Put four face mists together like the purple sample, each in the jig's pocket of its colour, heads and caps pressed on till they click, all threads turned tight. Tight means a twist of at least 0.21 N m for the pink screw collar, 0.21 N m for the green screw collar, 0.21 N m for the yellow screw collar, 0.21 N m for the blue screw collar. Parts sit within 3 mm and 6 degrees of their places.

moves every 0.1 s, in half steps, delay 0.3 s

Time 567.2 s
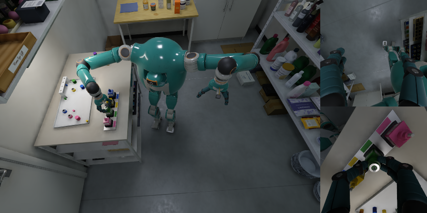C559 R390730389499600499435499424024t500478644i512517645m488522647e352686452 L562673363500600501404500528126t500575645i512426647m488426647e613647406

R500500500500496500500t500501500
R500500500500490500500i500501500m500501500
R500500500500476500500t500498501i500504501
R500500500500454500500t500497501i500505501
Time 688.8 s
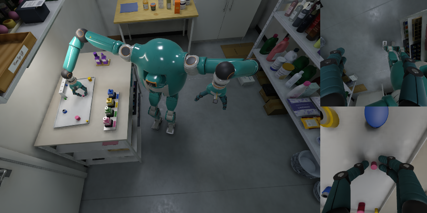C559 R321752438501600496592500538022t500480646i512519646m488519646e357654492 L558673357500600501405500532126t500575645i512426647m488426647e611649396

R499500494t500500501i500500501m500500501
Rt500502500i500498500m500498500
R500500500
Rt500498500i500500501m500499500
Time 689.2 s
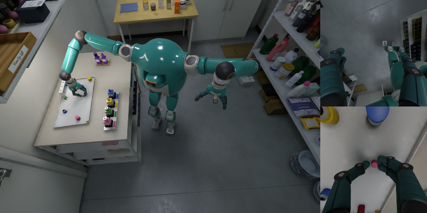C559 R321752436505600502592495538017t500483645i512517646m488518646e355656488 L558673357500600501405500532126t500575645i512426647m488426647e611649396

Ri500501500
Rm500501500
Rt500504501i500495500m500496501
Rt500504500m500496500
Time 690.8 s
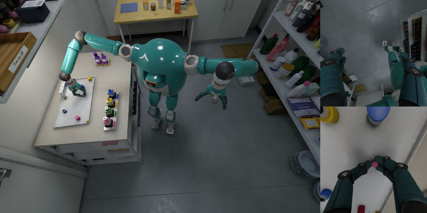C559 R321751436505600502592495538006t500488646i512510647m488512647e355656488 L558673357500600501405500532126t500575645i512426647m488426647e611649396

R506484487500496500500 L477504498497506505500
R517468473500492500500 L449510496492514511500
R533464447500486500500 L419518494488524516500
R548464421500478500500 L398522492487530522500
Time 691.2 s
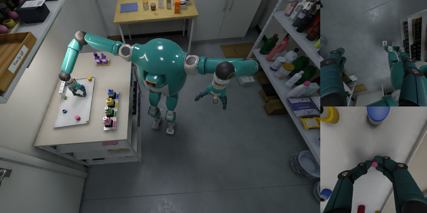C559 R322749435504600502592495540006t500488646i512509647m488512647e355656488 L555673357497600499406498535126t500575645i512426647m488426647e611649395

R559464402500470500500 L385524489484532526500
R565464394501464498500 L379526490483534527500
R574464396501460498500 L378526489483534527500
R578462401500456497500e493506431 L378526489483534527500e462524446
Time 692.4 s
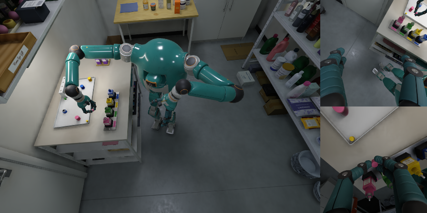C559 R370726382503600505534494594006t500488646i512509647m488512647e354661451 L481689350441580489460483590126t500575645i512426647m488426647e584668362

R569478461500482497500 L376530485482534529500
R546484474498488499500 L376530485483534527500
R521494488 L377530486483532524500
R505498496 L376532488483530524500
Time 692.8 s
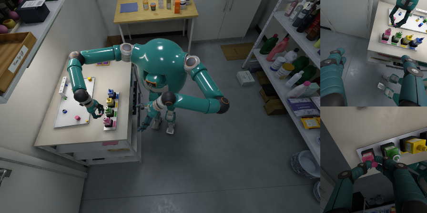C559 R389719370504600506514493599006t500488646i512509647m488512647e360659436 L454695347425566497488491599126t500575645i512426647m488426647e567681354

L375536493485526521500
L379540498490522517500
L386540502492514511500
L396542505494508508500
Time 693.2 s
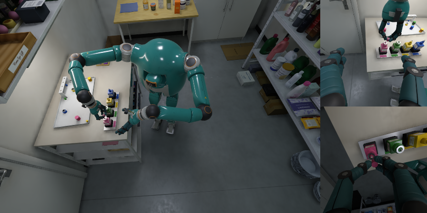C559 R391719368504600506512494599006t500488646i512509647m488512647e361659433 L427701345415552509512502599126t500575645i512426647m488426647e546693352

L422532506
L448526505
L474514501
L493506500
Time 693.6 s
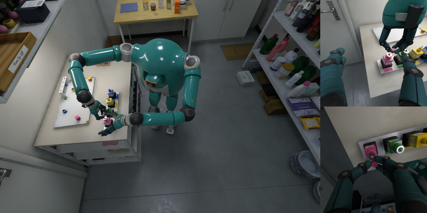C559 R391719368504600506512494599006t500488646i512509647m488512647e361659434 L403709347413547514520507598126t500575645i512426647m488426647e526698355

hold
hold
hold
R495504497503500500500
R490506493506500499500 L500500500
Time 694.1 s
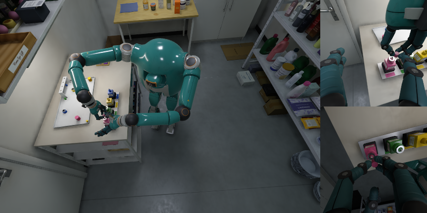C559 R391719368504600506512494599006t500488646i512509647m488512647e361659434 L401710347413547514519507598126t500575645i512426647m488426647e523698356

R491506491
R493504493503500500500
R498506496
R503508500
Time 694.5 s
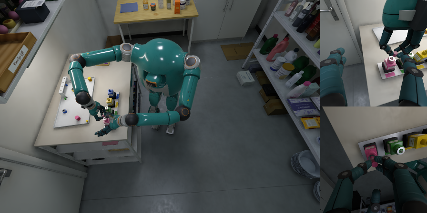C559 R390719367504600508512491599006t500488646i512509647m488512647e361660432 L401710347413547514519507598126t500575645i512426647m488426647e523698356

R503506500i500499499m500495498
R503504500
R503506500
R502506501
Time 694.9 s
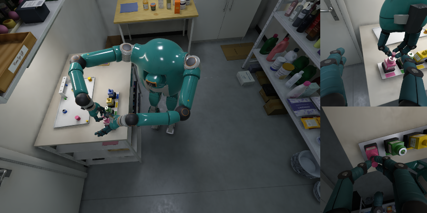C559 R390721367504599509512490599006t500488646i512509647m488512647e362661431 L401710347413547514519507598126t500575645i512426647m488426647e523698356

R500504500
hold
hold
hold
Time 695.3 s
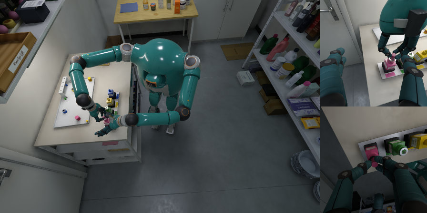C559 R390722367504599509512490599006t500488646i512510646m488511647e362661431 L401710347413547514519507598126t500575645i512426647m488426647e523698356

R502502501
R503504500
Rt500505498i500498500
hold
hold
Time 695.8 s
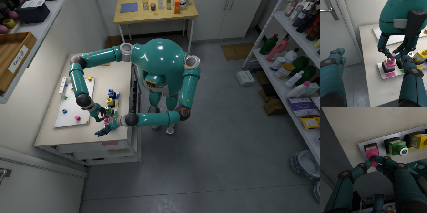C559 R390722367504599509512491599006t500488646i512509646m488511647e362662431 L401710347413547514519507598126t500575645i512426647m488426647e523698356

L487514501
L474526501
L468532504
L465530505
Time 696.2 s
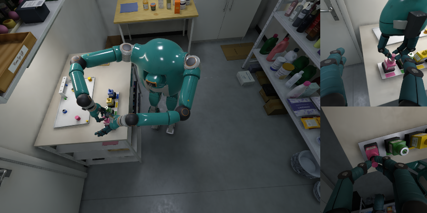C559 R391722367504599509512490599006t500488646i512509647m488511647e362662431 L401711347413547514519507598126t500575645i512426647m488426647e522699357

L466524503
L470516504
L482508504
L493502503
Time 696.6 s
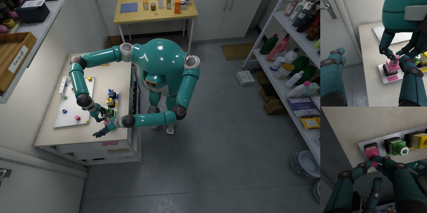C559 R391722367504599509512490599005t500488646i512509647m488511647e362662431 L394717347413547514520507598126t500575645i512426647m488426647e514701360

hold
L501500498
hold
hold
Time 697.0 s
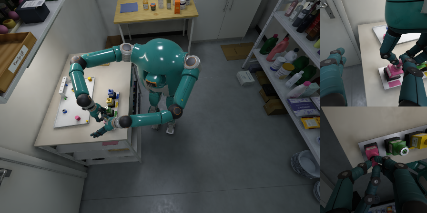C559 R391722367504599509512490599006t500488646i512509647m488511647e362662431 L391719348413547514519507598126t500575645i512426647m488426647e512701361

L498502499
L497504498
L497506498
L498506499
R500502500 L500508500
R500504500 L500508500
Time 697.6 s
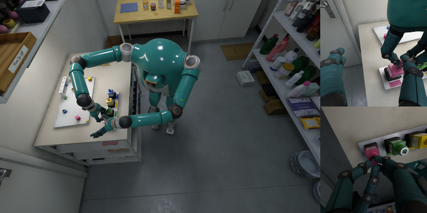C559 R391722367504599509512490599006t500488646i512509647m488511647e362662431 L390720347413547514519507598126t500575645i512426647m488426647e512701361

R500506500 L499510502
L500512500
hold
hold
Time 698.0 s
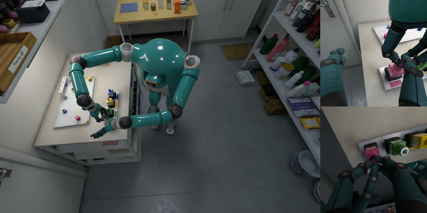C559 R391723367504600509512491599005t500488645i512509647m488512647e362662431 L390721348413547514519507598126t500575645i512426647m488426647e512702361

L498506499
hold
R500504500
L500510500
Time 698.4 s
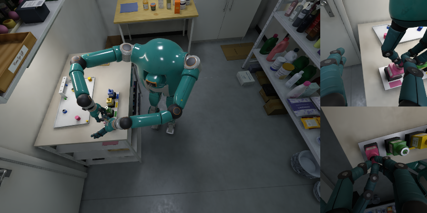C559 R391723367504600509512491599005t500488645i512509647m488512647e362662431 L390721348413547514519506598126t500576645i512426647m488426647e511702362

L498514499
R500506500 L498516499t500499501
L498518499
Lt500498501
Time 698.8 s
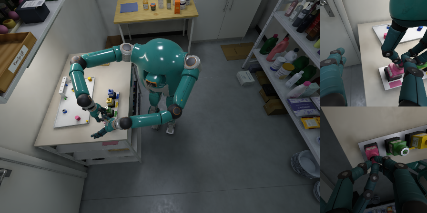C559 R391723367504600509512491599005t500488645i512509647m488512647e362662431 L390722348412546515519506598126t500576645i512426647m488426647e511702362

hold
hold
R501504498 L498518499
L498524499t500498501
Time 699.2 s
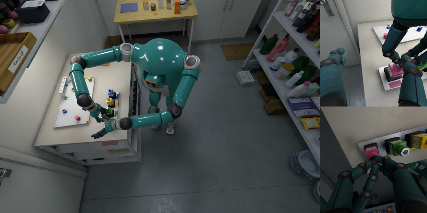C559 R391723367504600509512491599005t500488645i512510647m488512647e362662431 L390722348412546515519505598126t500576645i512426647m488426647e511703362

L500526497t500497501
R500504500 L500528497
L498528499
hold
R501500498
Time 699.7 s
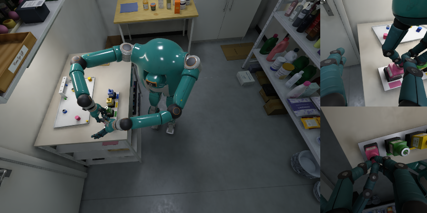C559 R391723367504600509512491599005t500488645i512510647m488512647e362662431 L390723348412545516519504598126t500576645i512426647m488426647e511704362

Lt500496501
Rt500503499m500496498 L501516498
Rt500501500i500499500m500499500 L501502498
Rt500499500i500501500m500501500 L506484499
Rt500498500i500503500m500502500 L521470495
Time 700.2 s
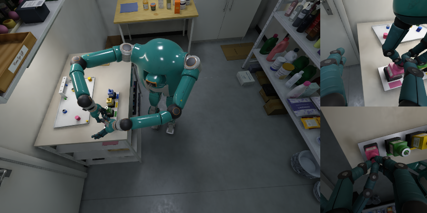C559 R391724367504600509512491599006t500488645i512510647m488512647e361662431 L390724348412546516520504598126t500575645i512426647m488426647e511704362

Rt500497500i500504500m500503500 L539462493t500499501
Rt500496500i500505500m500504500 L563462491t500502500
Rt500490500i500512500m500510500 L582462487
L593464483
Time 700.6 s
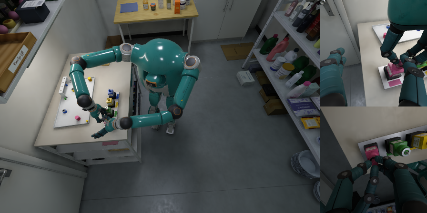C559 R391724367504600509512491599010t500486646i512512647m488514647e361662431 L394718347413547514519507598126t500572646i512426647m488426647e516701359

Ri500507499m500506499 L599470485500502500500
Rm500502499 L598474486
L591478486
L574482486
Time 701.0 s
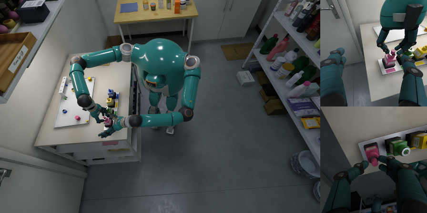C559 R391724367504600509512491599028t500477646i512522647m488522647e362662431 L411711345413547513519508598126t500575646i512426647m488426647e535700354

L553488491
L528494495
L508498499
L500500500500500500500
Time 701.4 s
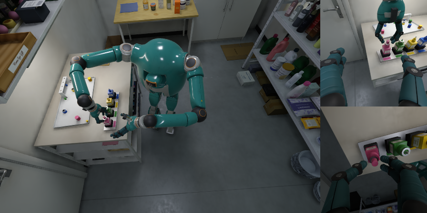C559 R391724367504600509512491599030t500476646i512523646m488523647e362662431 L431706342413547514520508598126t500575646i512426647m488426647e550699354

hold
R499500502t500498499i500501500m500502500
R487494508500504500500
R470488518500510500500t500499500m500501500
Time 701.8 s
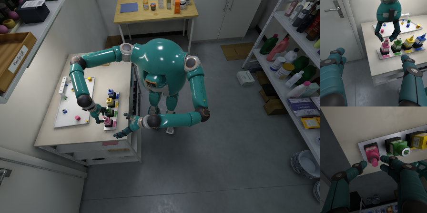C559 R391724367504599509512491599030t500476646i512523646m488523647e362662431 L432706342413547514520508598126t500575646i512426647m488426647e551699354

R445496532502524501500e482488543
R423508546500538503500e476490561
R406516556501552506500e473494576
R393520564501564506500e475498580
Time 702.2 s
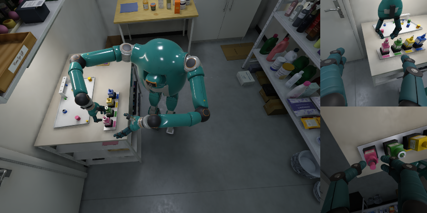C559 R382723372505599509525490596033t500474645i512524646m488524647e359661436 L432706342413547514520508598126t500575646i512426647m488426647e551699354

R390524569503574507500e479500581
R391520570500578507500e487490581
R394520577500584507500
R397520579500586507500
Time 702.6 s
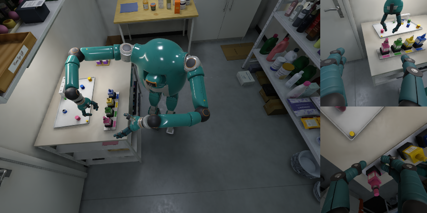C559 R359727386504600507569492572033t500474645i512524646m488524647e354660453 L432706342413547514520508598126t500575646i512426647m488426647e551699354

R399522583501588506500
R404522587501588506500
R409522590501588506500
R411520594501588506500
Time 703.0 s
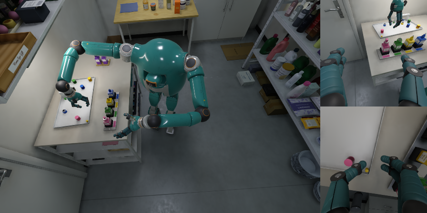C559 R339731401503600505597496523033t500474645i512524646m488524647e352658470 L432706342413547514520508598126t500575646i512426647m488426647e551699354

R415520596499586504500
R416522597499582504500
R418522599499578504500
R418520601498572503500
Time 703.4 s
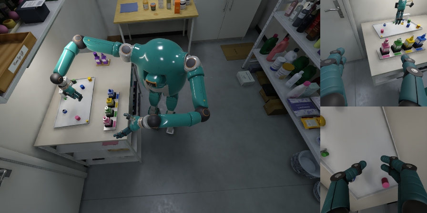C559 R318736424502600503587499451033t500474645i512524646m488524647e354657482 L432706342413547514520508598126t500575646i512426647m488426647e551699354

R428518594498560503500
R438516584499550502500
R452512564500534503500
R468508541500520503500
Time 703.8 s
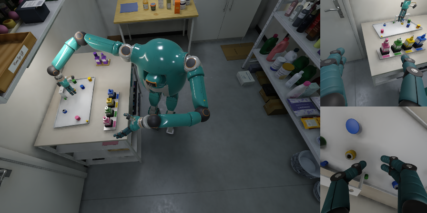C559 R303740443501600500556500417033t500475645i512524646m488524647e355656488 L432706342413547514520508598126t500575646i512426647m488426647e551699354

R485506521500510500500
R495502507
hold
hold
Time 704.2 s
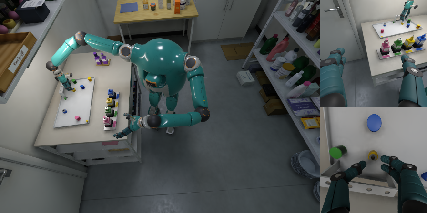C559 R295742453500600500540500408033t500474645i512524646m488524647e355657488 L432706342413547514520508598126t500575646i512426647m488426647e551699354

hold
R506520502
R510540503500500503500
R506546502
R502538501500500500500
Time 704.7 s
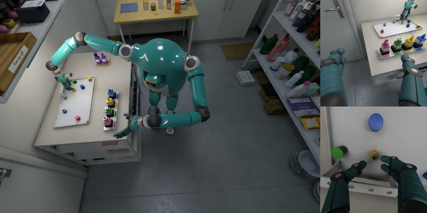C559 R296745453500600500540500408033t500474645i512524646m488524647e355657488 L432706342413547514520508598126t500575646i512426647m488426647e551699354

R500524500
hold
R500500500 L500500500
hold
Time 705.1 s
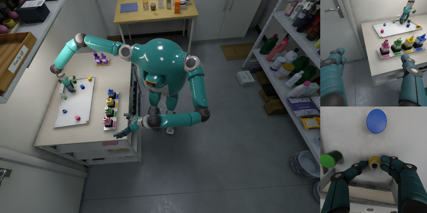C559 R296751453500600500540500408033t500474645i512524646m488524647e354659486 L432706342413547514520508598126t500575646i512426647m488426647e551699354

Rt500504500i500497500m500496500
Rt500505500i500496500m500495500
Rt500505500i500496500m500495500
Rt500505500i500496500m500495500
Rt500501500i500496500m500499500
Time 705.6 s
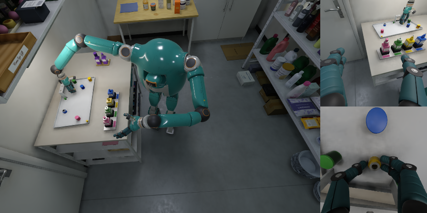C559 R296751453500600500540500408026t500478645i512521646m488521647e354659486 L432706342413547514520508598126t500575646i512426647m488426647e551699354

Ri500499501
Rt500509497i500495499m500493498
Rt500517493i500490496m500487495
Ri500489496
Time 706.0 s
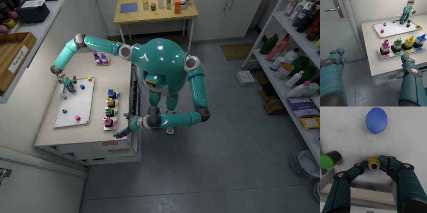C559 R296751453500600500540500408024t500479646i512519647m488520647e354659486 L432706342413547514520508598126t500575646i512426647m488426647e551699354

Ri500489496m500487496
hold
Rt500514495
hold
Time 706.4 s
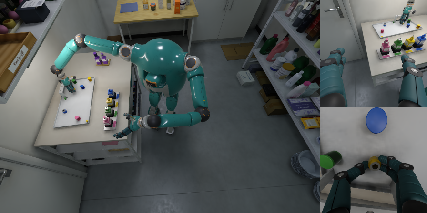C559 R296751453500600500540500408021t500482645i512519646m488519646e354659486 L432706342413547514520508598126t500575646i512426647m488426647e551699354

R503498500
R512484494500492500500
R528468485500482500500
R556462473500462500500
